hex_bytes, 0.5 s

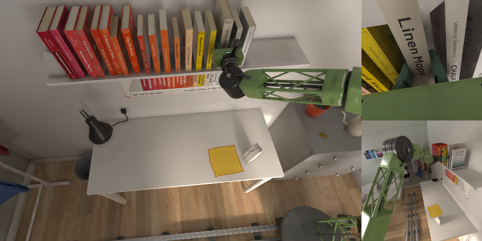R 162 548 710, -9 -1 100, 100 0 9, 34. Base. Camera 2093, -1 87 50, 100 2 0

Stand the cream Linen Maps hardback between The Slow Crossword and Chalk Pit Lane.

80780180D8007C880C888800800800
